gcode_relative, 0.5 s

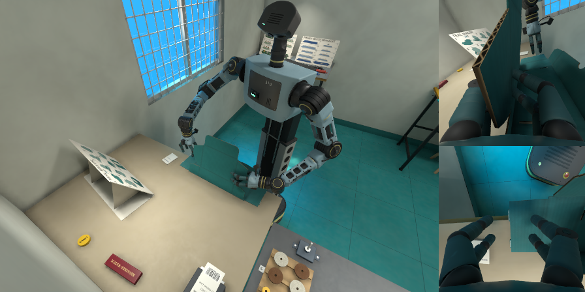R 414 -260 846, 0 0 -100, -33 95 0, 59, tips 18 -38 131, 19 38 131, -19 38 131, -19 -38 131. L 356 101 912, 52 -85 -12, -83 -46 -30, 0, tips 19 6 130, 19 -7 130, -19 -7 130, -19 6 130. Base. Camera 811 592 1711, -44 -60 -67, -80 60 0

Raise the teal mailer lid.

T1 G91 G1 X0.6 Y0.4 Z-0.2 A0.0 B0.0 C0.0 S59.6
T2 G91 G1 X57.5 Y20.4 Z-4.4 A-11.1 B28.7 C-2.9 S0.0
